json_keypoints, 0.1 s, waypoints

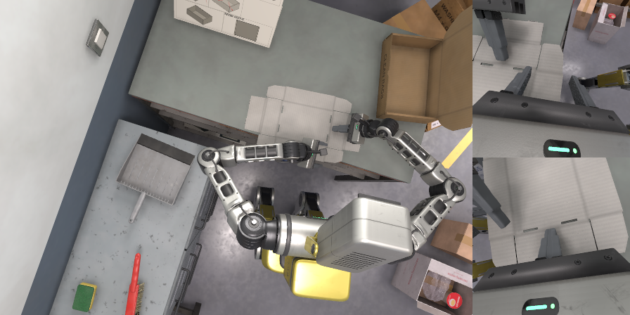R 453 -94 18, 6 62 -78, 100 -9 0, 0. L 339 -42 32, 7 -71 -70, -98 9 -19, 75. Base. Camera 197 297 1256, 7 0 -100, 11 -99 1
{"right": {"points": [445.5, -168.7, 112.2, 443.0, -93.4, 18.3, 462.9, -95.3, 18.4]}, "left": {"points": [330.1, 43.9, 115.8, 292.0, -37.5, 23.1, 385.1, -46.0, 41.2]}, "base": [0.0, 0.0, 0.000]}

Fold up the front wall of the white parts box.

{"right": {"points": [445.3, -167.9, 97.5, 442.1, -93.5, 2.9, 462.0, -95.3, 2.9]}, "left": {"points": [330.5, 41.0, 101.6, 292.3, -40.5, 9.0, 385.4, -48.9, 26.9]}, "base": [-0.2, 0.0, 0.000]}
